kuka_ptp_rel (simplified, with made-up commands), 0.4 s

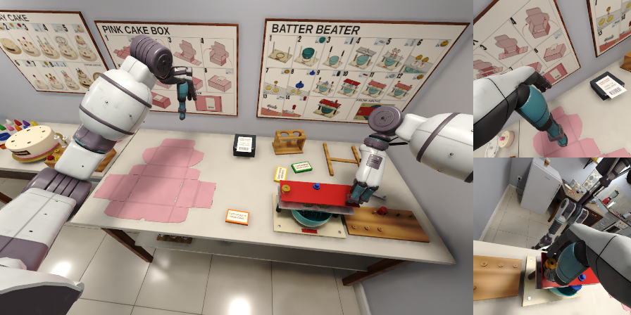R joints 79 62 -85 98 112 -98 -121, 503 -359 196, 1 1 -100, -92 40 -1, 29, tips 21 33 153, 34 82 155, 9 82 154. L joints 53 39 -26 103 39 -92 28, 743 287 348, 0 0 -100, -100 0 0, 119, tips 21 13 152, 30 -130 154, 6 -130 154. Torso joints 568. Base. Camera 107 10 748, 68 8 -73, 12 -99 0

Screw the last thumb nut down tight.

R: PTP_REL {A1 0.59, A2 -2.10, A3 -0.70, A4 0.93, A5 -4.72, A6 -5.84, A7 -10.70}
R: GRIP(8.2)
R: SET_thumb({thumb_x 0.4, thumb_y 3.7, thumb_z -0.6})
R: SET_index({index_x -0.9, index_y -2.2, index_z -0.8})
R: SET_middle({middle_x 0.0, middle_y -1.6, middle_z -1.1})
